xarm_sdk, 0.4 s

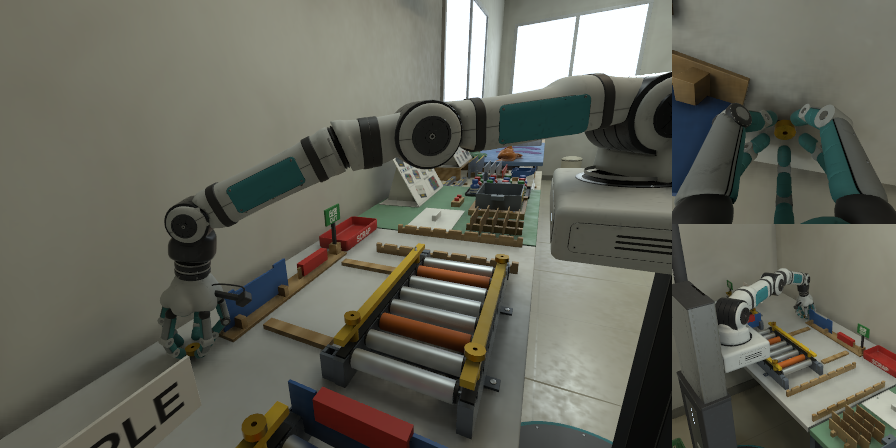R 730 439 24, 17 11 -98, 50 85 18, 39, tips 0 -27 146, 25 -8 147, 16 22 146, -16 22 146, -26 -8 146. Base. Camera 191 740 421, 51 -80 -31, -85 -51 -8
arm.set_servo_cartesian([729.7, 439.4, 23.7, 169.3, 5.1, 148.4])
arm.set_gripper_position(207)
arm.move_thumb(0.0, -26.9, 146.5)
arm.move_index(25.4, -8.3, 146.5)
arm.move_middle(16.1, 22.2, 146.5)
arm.move_ring(-15.9, 22.4, 146.2)
arm.move_little(-25.6, -7.9, 146.4)
base.move(0.0, 0.0, 0.0)

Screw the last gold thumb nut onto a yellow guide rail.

arm.set_servo_cartesian([730.1, 440.3, 18.3, 169.2, 5.1, 148.4])
arm.move_thumb(0.0, -27.0, 146.1)
arm.move_index(25.7, -8.6, 146.5)
arm.move_middle(16.2, 22.3, 146.4)
arm.move_ring(-15.9, 22.3, 146.2)
arm.move_little(-26.0, -7.8, 146.0)
